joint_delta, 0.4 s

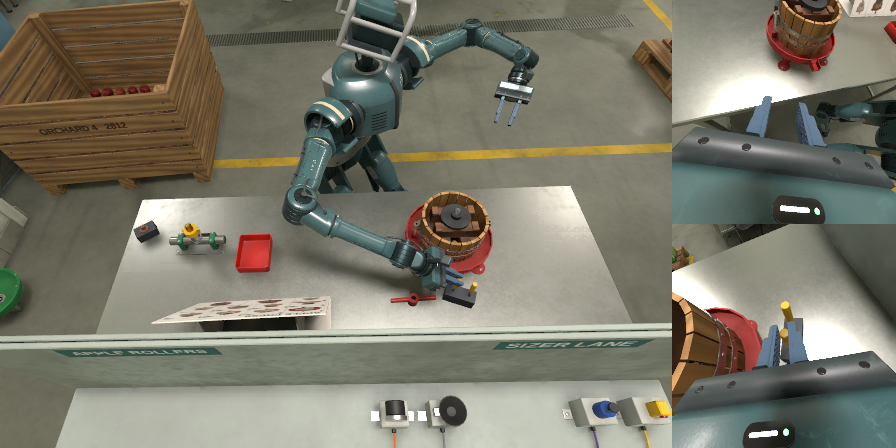R joints 104 65 -120 90 -57 19 -31, 608 -320 127, 69 45 -57, 54 -84 -1, 12. L joints 78 78 -67 110 128 -64 131, 437 234 234, 21 -76 -62, -96 -26 -1, 34. Torso joints 337. Base. Camera 660 -859 1116, -38 40 -84, 77 64 -5

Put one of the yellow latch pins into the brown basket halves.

R549505493508477535540488
